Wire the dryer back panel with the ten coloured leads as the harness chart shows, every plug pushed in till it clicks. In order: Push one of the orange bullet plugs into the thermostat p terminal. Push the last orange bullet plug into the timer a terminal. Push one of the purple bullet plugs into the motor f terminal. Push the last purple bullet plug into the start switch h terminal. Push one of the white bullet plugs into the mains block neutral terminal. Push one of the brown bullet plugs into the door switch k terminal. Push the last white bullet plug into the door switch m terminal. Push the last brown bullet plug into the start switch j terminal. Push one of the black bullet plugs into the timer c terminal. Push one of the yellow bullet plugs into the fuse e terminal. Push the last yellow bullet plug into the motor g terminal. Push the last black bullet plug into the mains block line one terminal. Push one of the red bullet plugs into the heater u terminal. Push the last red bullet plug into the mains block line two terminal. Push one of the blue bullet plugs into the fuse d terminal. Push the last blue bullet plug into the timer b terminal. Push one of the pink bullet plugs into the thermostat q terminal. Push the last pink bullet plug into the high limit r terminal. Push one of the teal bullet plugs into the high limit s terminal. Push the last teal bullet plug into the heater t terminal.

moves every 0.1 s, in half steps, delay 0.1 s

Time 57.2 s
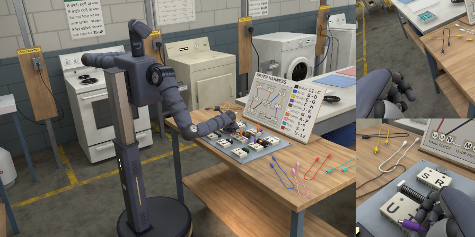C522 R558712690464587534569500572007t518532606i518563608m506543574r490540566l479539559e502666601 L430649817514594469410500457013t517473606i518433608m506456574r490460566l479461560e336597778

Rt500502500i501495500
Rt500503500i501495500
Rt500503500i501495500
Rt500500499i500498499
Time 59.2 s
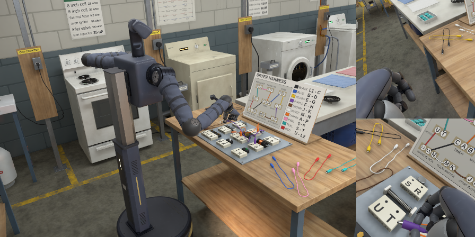C522 R561688676487598513568499573000t517535606i519556608m507545563r490542557l478542551e505650586 L430648817514594469410500457013t517473606i518433608m506456574r490460566l479461560e336597778

R514458423467498465500t503522486i505480485r500501499
R514472423467498465500
R514484421467500465500
R514494421467500465500
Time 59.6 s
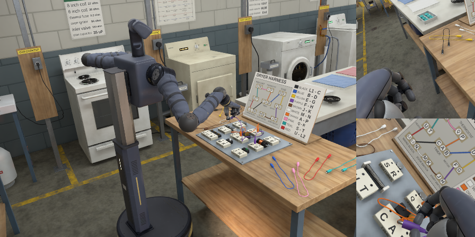C522 R566680658514598489567498574000t517535606i519556608m507545563r490543556l478542551e497644579 L430649817514594469410500457013t517473606i518433608m506456574r490460566l479461560e336597778

R514500421466498463500
R516502419466498463500
R514504421468500462500
R514512421468500462500
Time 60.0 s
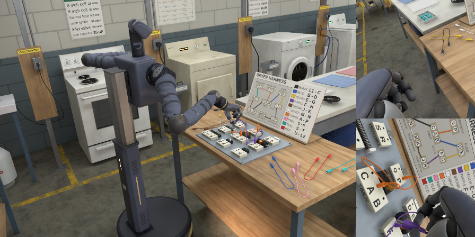C522 R570679640541585467566497575000t517535606i519556608m507545563r490543556l478542551e483645576 L430648817514594469410500457013t517473606i518433608m506456574r490460566l479461560e336597778

R516524419469500463500
R516536419469502463500
R512554435471502467500
R509572454475500472500
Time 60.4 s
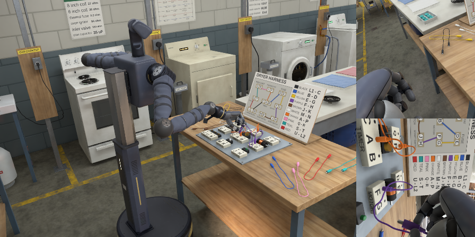C522 R574684622561561449566496575000t517535606i519556608m507545563r490543556l478542551e465652580 L430648817514594469410500457013t517473606i518433608m506456574r490460566l479461560e336597778

R504574475482498478500
R500564493489498488500
R498540501495500494500t502519488i504481486m500501499
R500516500t501515491i503485489m500501498r499501499l500500499
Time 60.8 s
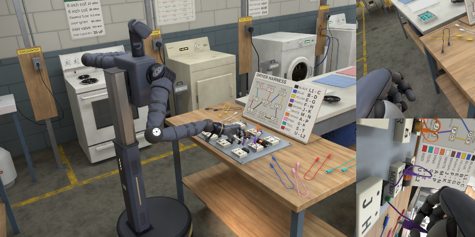C522 R575698617568546444565497576000t517535606i519556608m507545563r490543556l478542551e456663591 L430649817514594469410500457013t517473606i518433608m506456574r490460566l479461560e336597778

R500504500t501511495i503489493l500501499
Rt501510495
Ri502490494
R500502500i502489493m500500501l501499500
